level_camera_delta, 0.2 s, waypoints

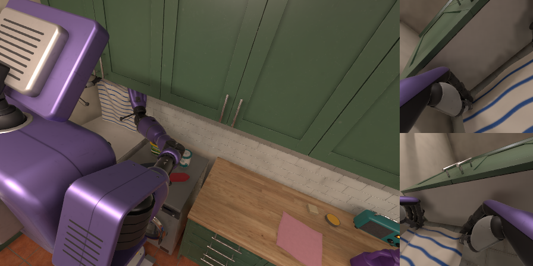R -465 616 1318, -45 14 88, -4 -99 14, 0, tips 26 68 217, 37 90 220, 7 85 218, -22 88 213, -49 92 191. L -763 614 1445, 30 15 94, -4 99 -14, 0, tips 25 -73 217, 38 -92 221, 7 -90 219, -22 -88 213, -48 -92 191. Camera 1105, 11 58 80, 98 -18 0

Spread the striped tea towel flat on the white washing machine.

R517499533496499498500t503528489i498483493m501495497r500500500l500501500 L514500533499497499500t504470488i497521492m501508496r500499500l500499500
